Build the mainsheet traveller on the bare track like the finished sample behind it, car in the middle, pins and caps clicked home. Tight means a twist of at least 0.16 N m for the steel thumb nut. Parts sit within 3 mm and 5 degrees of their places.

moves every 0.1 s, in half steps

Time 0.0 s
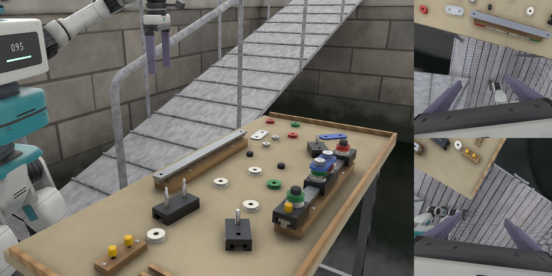C520 R386552385500600500477500403128e313502390 L460553560500600500477500403128e413496618

hold
B502500502
B506500509
B511500518
B517500527
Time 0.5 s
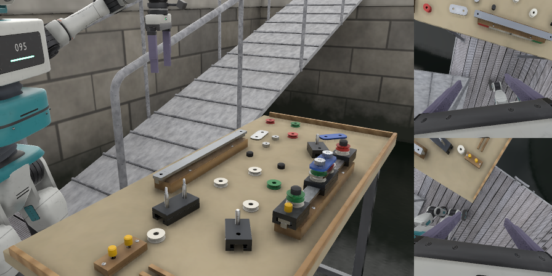C520 R394552386500600500480500402128e319502389 L461552564500600500481500402128e412496619

R504500502 B522501536
L501500503 B527501544
B532502551
R502500501 B536502558
B540502564
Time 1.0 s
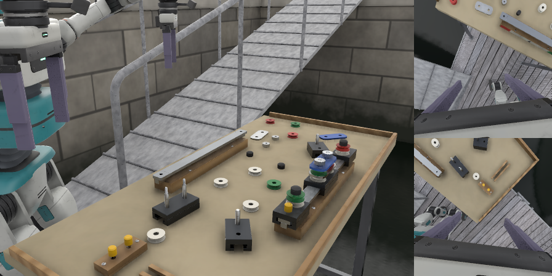C520 R436552399500600500499500400128e358502387 L468552586500600500499500400128e409496630

B543502569
R502500501 B546503573
L499502502 B548504577
B549504580
B550504581
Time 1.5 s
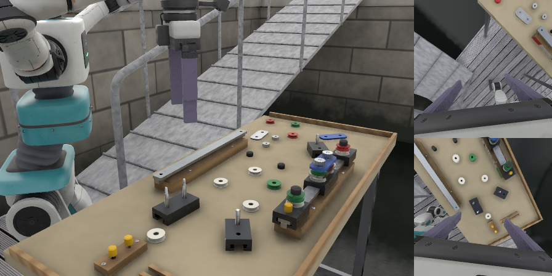C520 R492552432500600500528500404128e420501398 L469553621500600500528500404128e401496646

B551504581
B550504581
B549504579
B547503577
B545503573
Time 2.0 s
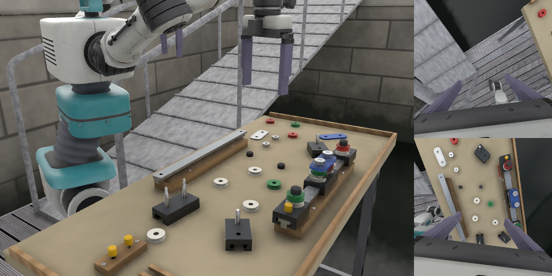C520 R535552477500600500553500415128e480501429 L462553652500600500553500415128e387497659

B543503569
B540502563
B535502557
B531501550
B526501542
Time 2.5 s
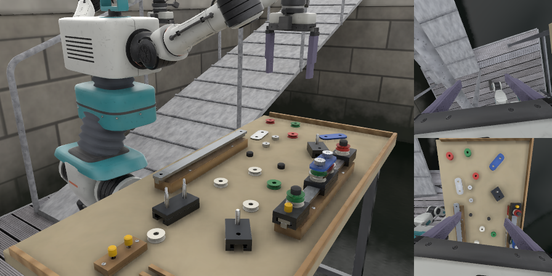C520 R560552523500600500571500430128e518501464 L449553677500600500571500430128e375497667

R499500497 B521501534
L503500499 B516501526
L501498498 B511500518
R499500497 L503498499 B505500508
B501500499
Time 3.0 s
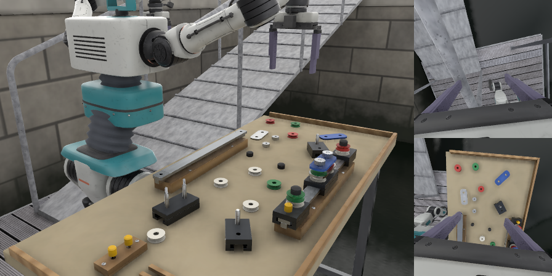C520 R567552542500600500577500436128e530502479 L443553685500600500577500436128e370496669

B500500492
B501499485
B501500478
R501502498 L503500499 B502500471
R499500497 B502500464
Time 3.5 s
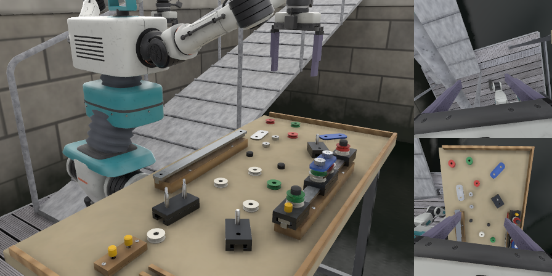C520 R566552532500600500572500431128e525502471 L452553684500600500573500431128e378496672

B503500458
R501500498 B503500452
B503500446
L501500498 B503500441
R501500498 L501500498 B503500436
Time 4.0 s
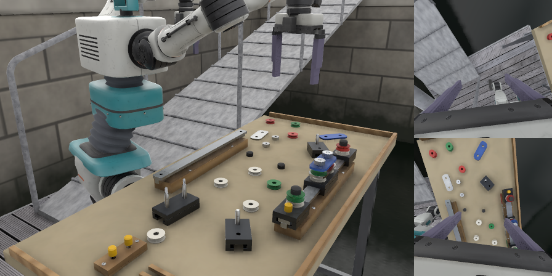C520 R561552505500600500558500419128e509503454 L477553676500600500558500419128e403496678

B504499432
B504499428
B504500424
R498500499 B504500421
L500500500 B504500419
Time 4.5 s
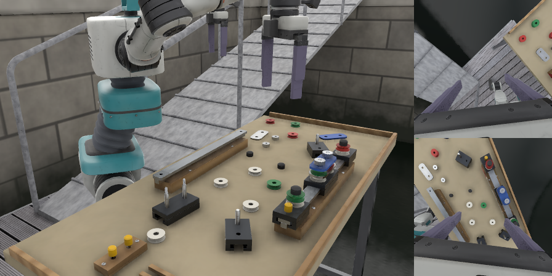C520 R544552469500600500533500406128e480503434 L511553656500600500534500406128e440496679

B504500418
B504500417
B505499416
B505499416
B505500417
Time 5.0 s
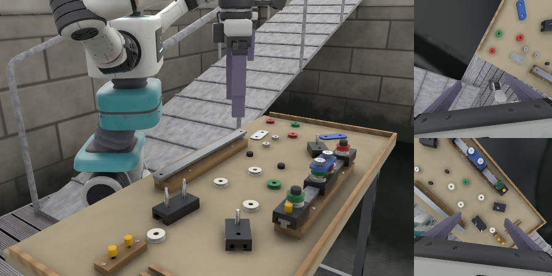C520 R510552433500600500499500400128e442503422 L544553620500600500499500400128e481496668

B504500419
B504500421
B504499423
B504500426
B504500430
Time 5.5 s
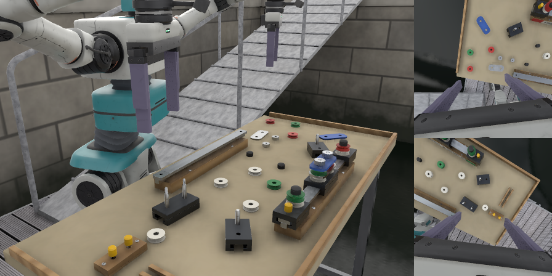C520 R473552413500600500470500405128e404503423 L560553582500600500470500405128e514496646

B503500435
B503499440
R500500500 B503500445
B503500450
L501500503 B502500456
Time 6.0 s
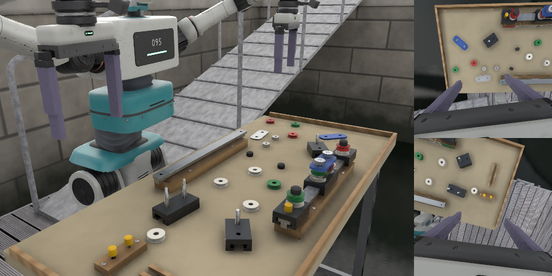C520 R444552406500600500451500413128e377503431 L564553553500600500451500413128e534496623

B502500462
R500500500 B502500469
B501500476
R503500499 B501500483
R502500501 L498500504 B501500490
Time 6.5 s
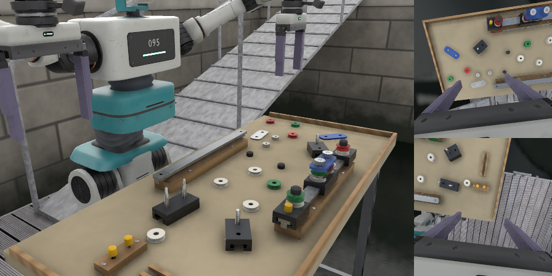C520 R430552405500600500442500418128e365502437 L564553540500600500442500418128e542496611

R502500501 L501500503
L502500501
hold
hold
hold
R500502500 L500502500
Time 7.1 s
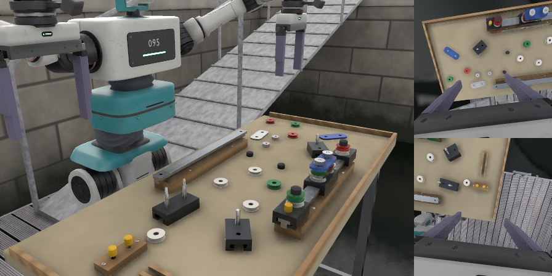C520 R430552405500600500442500418128e365502437 L564553540500600500442500418128e542496611

R500512500e500512500 L500512500e500512500
R500526500e500528500 L500526500e500528500
R500534500e500534500 L500534500e500534500
R500526500e500526500 L500526500e500526500
hold
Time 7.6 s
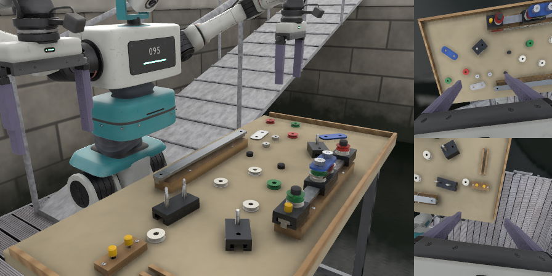C520 R430558405500600500442500418128e365508437 L564559540500600500442500418128e542502611

hold
hold
hold
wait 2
R500502500
R498504499501500498500
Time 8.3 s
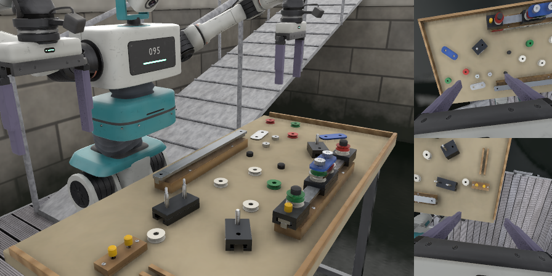C520 R430558405500600500442500418128e365508437 L564559540500600500442500418128e542503611

R496506500503500497500
R496510500504498495500e492508503
R496514500504498495500
R495516502505498494500
R497520503506496492500e486528498
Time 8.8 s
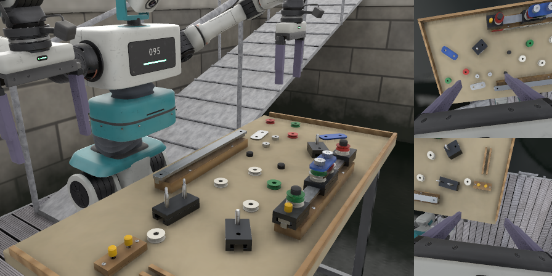C520 R429562405505600505444507418128e362513437 L564559540500600500442500418128e542503611

R498526504508494493500e487526499
R503528508509492491500e491532496
R508530510510490489500e492540494
R512532512510488487500e492544494
R519534516510486487500e501544489
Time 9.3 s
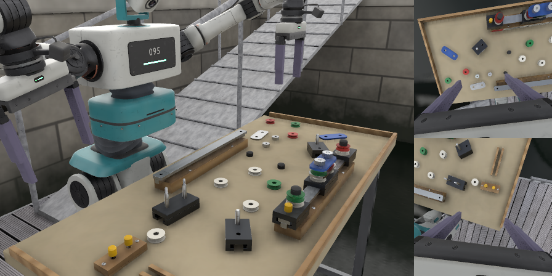C520 R431570408515598514453520414128e359523436 L564559540500600500442500418128e542503611

R529534518510482487500e506542487
R536534523510480487500e512546484
R543532526509476486500e515546483
R550528530507474485500e524542482
R557524535507472485500e530540479
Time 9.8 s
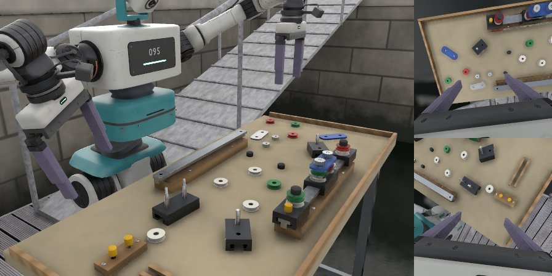C520 R442578415523594527476532408128e363535431 L564559540500600500442500418128e542503611

R562520537506468487500e537534477 Le500500500
R566514539501466487500e545524474
R574508545500460487500e553518472
R569504545499460488500e554506474
R561498544495462491500e552496478
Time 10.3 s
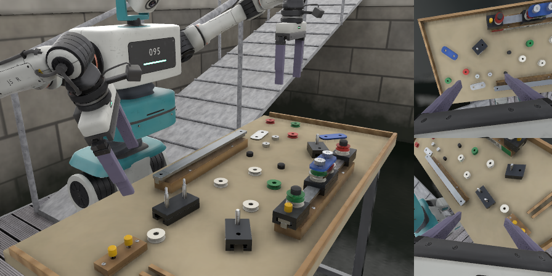C520 R460581426522591535512533406128e375541425 L564559540500600500442500418128e542503611

R558494542493464492500e556492480
R554492540490464493500e555486481
R548492535486464496500e553476485 Le500500500
R541488530486466498500e553468491
R536486528485468500500e547460493
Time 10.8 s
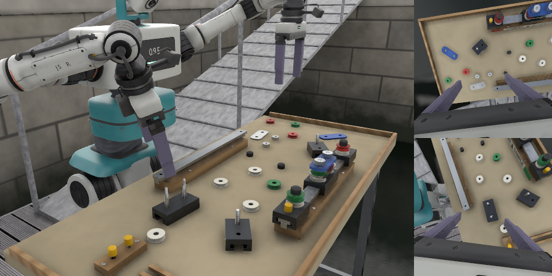C520 R474579436514594531544522413128e391536420 L564559540500600500442500418128e542503611

R529486522483470499500e546456497
R524486515482472501500e538456500
R518486508481474502500e534454503
R515486505481478502500e531454505
R511486501483482503500e525456507
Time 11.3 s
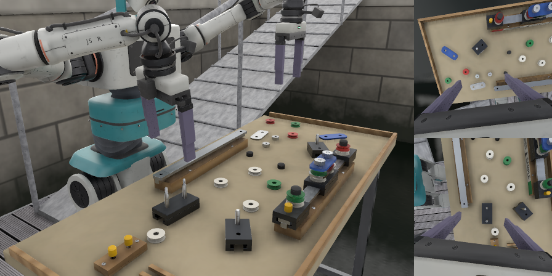C520 R479575439506599516564509423128e401524420 L564559540500600500442500418128e542503611

R507486499483484503500e520458509
R504486495485486504500e515460509
R503488495487488505500e513464510
R501488494488490503500e507468510
R501490494490492502500e505474509
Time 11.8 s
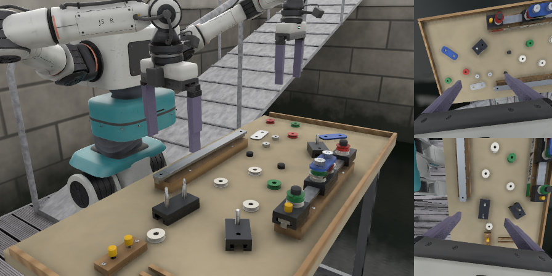C520 R480571437501600503572502431128e405513423 L564559540500600500442500418128e542503611

R501492494492496503500e506484505
R500496496495498502500e505488504
R501498498497498501500
hold
R500500500
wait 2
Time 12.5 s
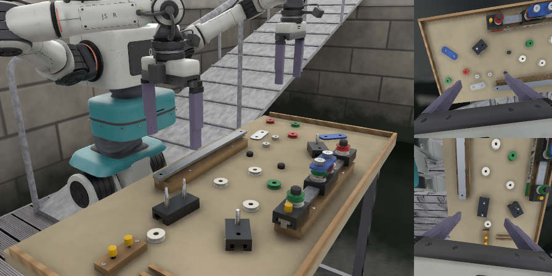C520 R480570437500600500574500432128e406510424 L564559540500600500442500418128e542503611

R500514500500500500460 L505506498500490500460
R500530500500500500460 L510516493500476500460
R500554500500500500460 L517528488500458500460
R500574500500500500460 L523536484500442500460
R500576500501498498475 L526540481500434500471e506502478
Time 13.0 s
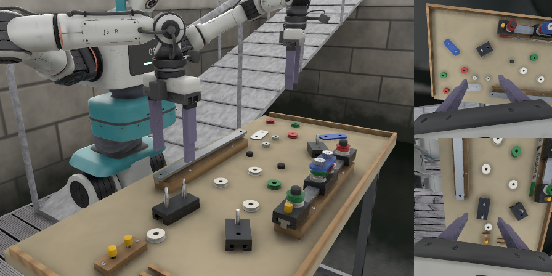C520 R480581437500600500574500432080e407515423 L567564537500600500469500405088e543504608

R500564500 L526540481500432500500e505500476
R498542499 L525540483500432500500e505504476
R500526500 L527542484500432500500e506508477
R500512500 L526542481500432500500e507508475
R500504500 L526542481499432497500
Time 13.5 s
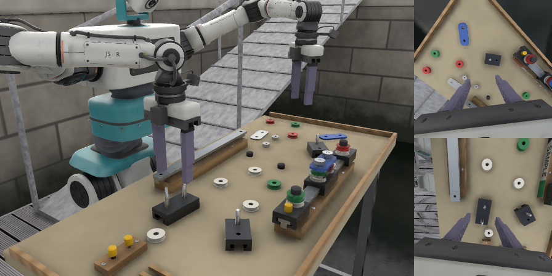C520 R480592437500600500574500433074e406518421 L575576532499600500532501405074e545505601

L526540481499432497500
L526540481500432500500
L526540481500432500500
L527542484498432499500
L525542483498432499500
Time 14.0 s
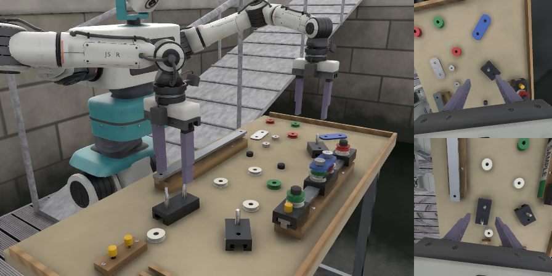C520 R480592437500600500574500433074e406518421 L582587528499600500583501444074e547510593

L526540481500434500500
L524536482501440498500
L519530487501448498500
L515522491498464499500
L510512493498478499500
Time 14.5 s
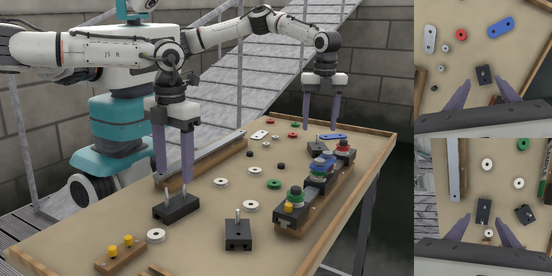C520 R480592437500600500574500433074e406518421 L587596524500600500600500492074e548515586

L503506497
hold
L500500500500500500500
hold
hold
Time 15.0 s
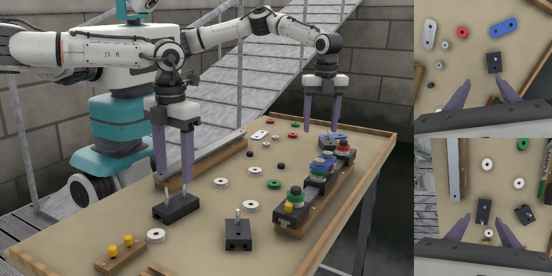C520 R480592437500600500574500433074e406518421 L588597523500600500600500497074e548515585

hold
hold
R501526498 L513500510
R503554499e510512498 L528500522
R502566501 L541506535
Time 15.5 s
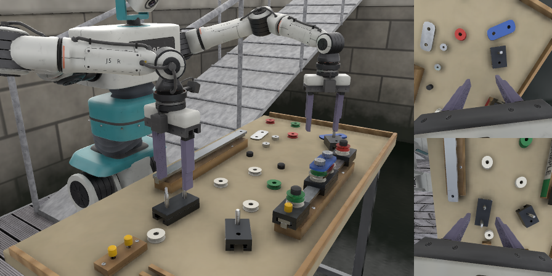C520 R480598436500600500574500433074e407520421 L591597525500600500600500496074e549516586

R502564501 L546512539
R500562500 L537528530
R500560500 L523546517
R500544500500502500500 L511564510e507540503
R500524500 L505568504
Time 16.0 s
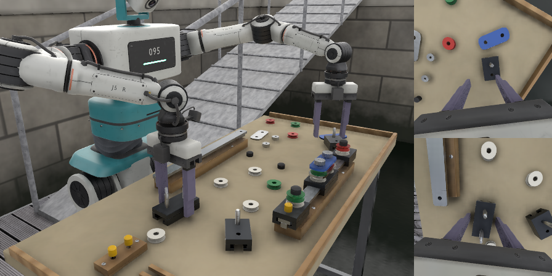C520 R480614436500600500574500433074e410526420 L599606532499600500600501496074e551524587

R500508500 L500554500
L497542501
L494544504
hold
hold
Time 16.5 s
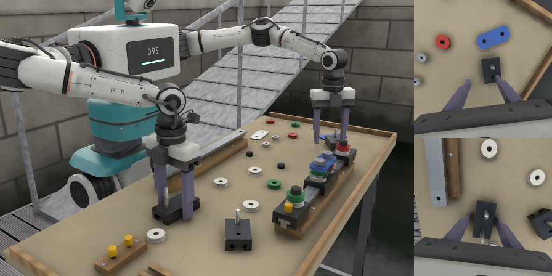C520 R480615437501600500574500432074e410526420 L600609532504600499600496497074e551525588

hold
hold
hold
R510502498
R512502499
hold
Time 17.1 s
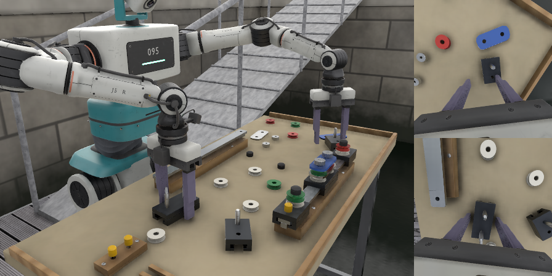C520 R480615437501600500574500432074e410526420 L600609532505600500600495497073e551525588

hold
R505502498
hold
R505502498499500502460
R504502500499500502460
R504502500500500500460
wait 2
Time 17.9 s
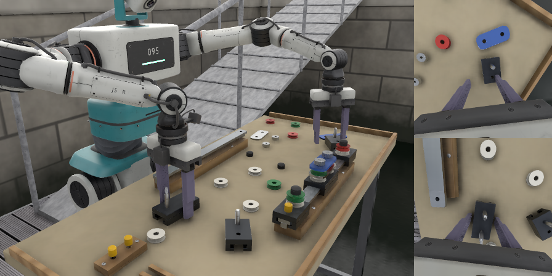C520 R480615437501600500574499432057e410526420 L600609532505600500600495497073e551525588

R505502498499500502460
R505502498499500502490
R505502498501500503490
R504494500502500501490e497490501 L494536504
R502480501 L494524504
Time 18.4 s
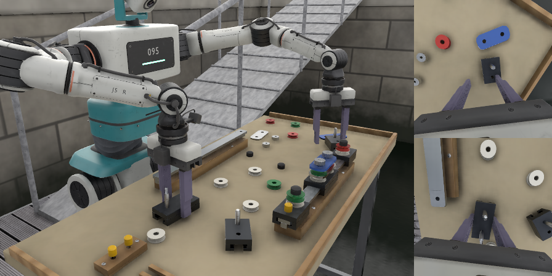C520 R480614436500600500574500433052e410526420 L600609532505600500600495497073e551525588

R491462505499498502500 L494504504
R475446511499496502500 L495474502
R457438517500494500500 L495450502
R437440526500490500500 L494436499
R432458528500490500500 L497450501
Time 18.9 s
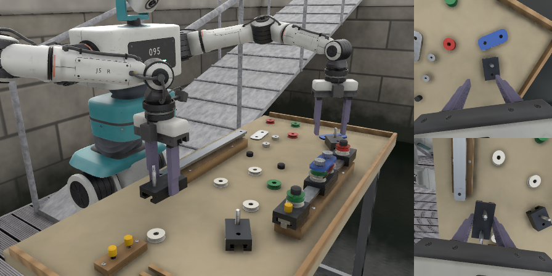C520 R473602439500600500576500435052e399522421 L599602532500600500600500496074e550522589

R435482527500490500500 L500470500
R445506523501492503500e452512504 L501486498
R457526517501494503500e465510504
R470534513
R483530508500498500500
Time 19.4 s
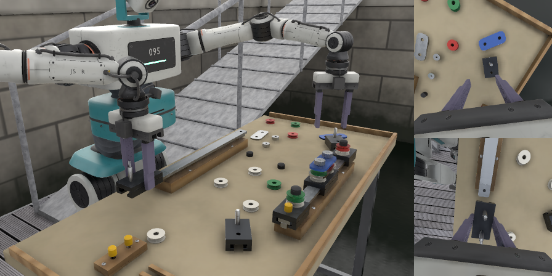C520 R458603446500600500581500441052e387526422 L599596532500600500600500496074e550521588

R492520503
hold
hold
hold
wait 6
R497500501
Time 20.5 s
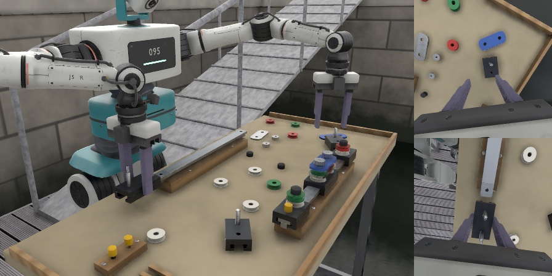C520 R457605446500600500581500442052e387527422 L599596532500600500600500496074e550521588

R495500502
hold
hold
R502498501 L501500503
R503498508 L511500510
R507496514 L523502517
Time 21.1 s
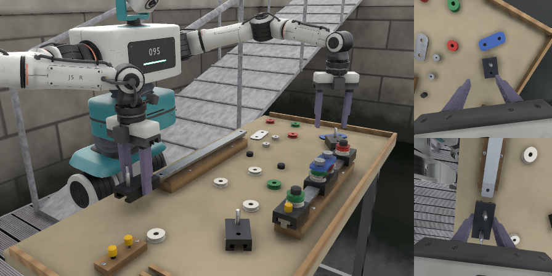C520 R457606447500600500581500442052e387527422 L600596533500600500600500496074e550521588

R509496515 L531510523e501506494
R508498512 L535518525
R505500509 L527534517
R506500507 L515554511
R505498504 L506562505
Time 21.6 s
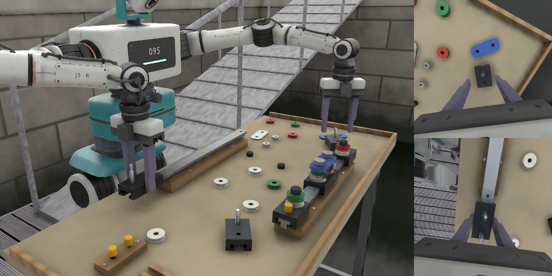C520 R458605450500600500581500442052e390526421 L607604538499600500600501496074e551526586

L502562501
L500546500
L500528500
L500512500
L500504500
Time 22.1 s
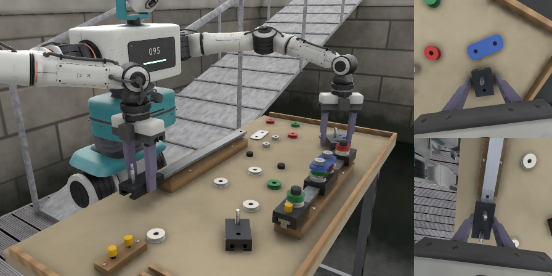C520 R459605450500600499581500442052e390525421 L607615538500600500600500496074e551532586

hold
hold
R509498515
R521500532
R537500554
R549498571502498501500
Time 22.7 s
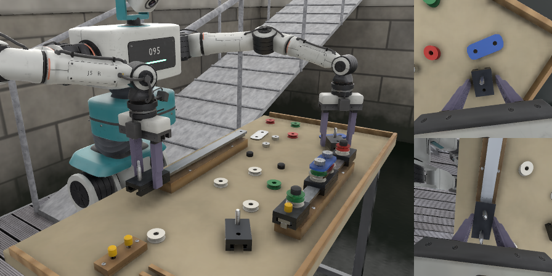C520 R463606456501600499581499441052e399523421 L607615538500600500600500496074e551532586

R552498577e605474507
R553498580e605474516
R553498580e604478524
R555496581e603484530
R554496578e598488536
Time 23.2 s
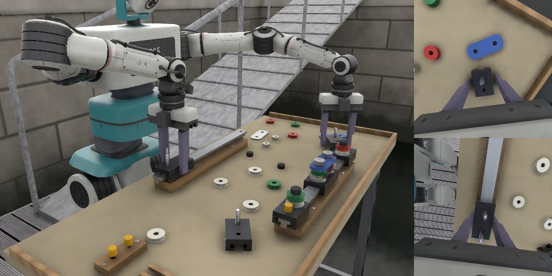C520 R478606477500600500581500442052e428517425 L607615538500600500600500496074e551532586

R554496578e593492543
R554496578e588496547
R555496576e584500552
R551496572e574500554
R544496562e561500550
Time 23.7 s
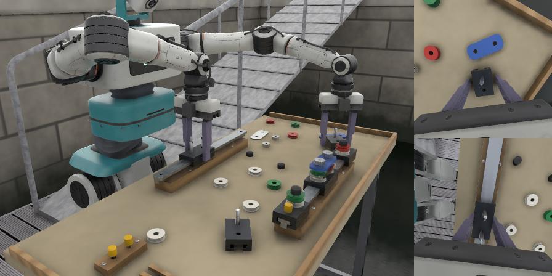C520 R493606497500600500581500442052e452516438 L607615538500600500600500496074e551532586

R532496546e540500536
R520496529e523500522
R509496513e510500511
R504498506e505500504
Re503500503
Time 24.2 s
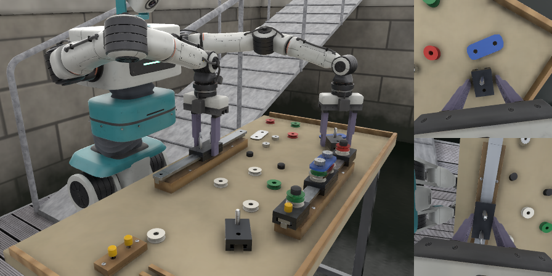C520 R498606504500600500581500442052e458517444 L607615538500600500600500496074e551532586

R500498500
hold
hold
R500502500500500500512 L500500500500500500460
L500500500500500500460
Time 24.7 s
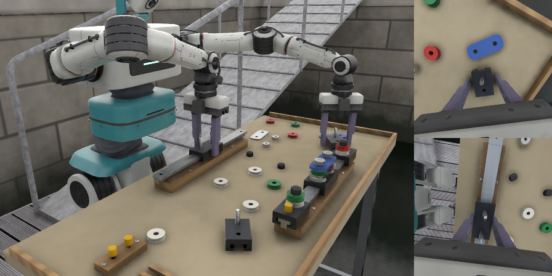C520 R498606504500600500581500442052e458517444 L607615538500600500600500496074e551532586

L500500500500500500460
hold
L500500500500500500460
L500500500500500500460
R500498500 L500498500500500500490
